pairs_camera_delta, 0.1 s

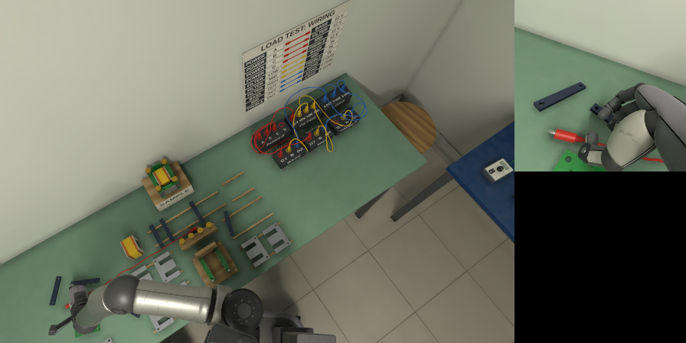R -618 429 1211, -48 45 76, -27 -89 36, 10, tips 15 23 91, 14 55 92, 5 36 62, -8 34 55. Base. Camera 1329, 1 -40 -92

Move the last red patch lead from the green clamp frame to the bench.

position x=-2 y=+2 z=+2 rotation rx=-1.3 ry=+0.2 rz=-0.1 grip=-1 thumb thumb_x=+0 thumb_y=+0 thumb_z=+0 index index_x=+1 index_y=+0 index_z=+0 middle middle_x=+0 middle_y=+0 middle_z=+0 ring ring_x=+0 ring_y=+0 ring_z=+0 | base forward=+0 left=+0 turn_left=+0.0
